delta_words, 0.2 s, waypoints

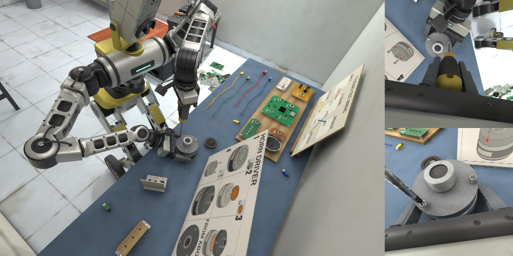R 50 733 494, 86 50 7, 9 0 -100, 92. L 21 542 518, 0 100 0, -34 0 94, 32. Base. Camera 1538, 8 77 64, 99 -10 0

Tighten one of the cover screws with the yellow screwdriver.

R right 0 tipaway 0 close 4 L right 0 ccw 1 close 15 B500500500
